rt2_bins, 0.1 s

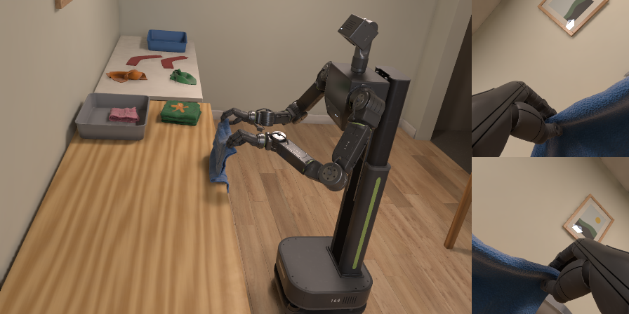R 579 -127 169, 81 -1 -58, 58 0 81, 1, tips 12 35 103, 15 49 105, 3 48 104, -10 43 102, -23 45 91. L 582 97 169, 81 0 -58, -58 0 -81, 0, tips 13 -31 105, 18 -43 106, 2 -43 107, -11 -38 102, -24 -40 92. Base. Camera 847 1742 964, -16 -88 -46, -99 13 10

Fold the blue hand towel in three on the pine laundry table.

0 126 128 136 128 131 128 255 128 128 128 128 128 128 128 128 128 128 128 128 128 128 128 126 128 136 128 131 128 255 128 128 128 128 128 128 128 128 128 128 128 128 128 128 128 128 128 128
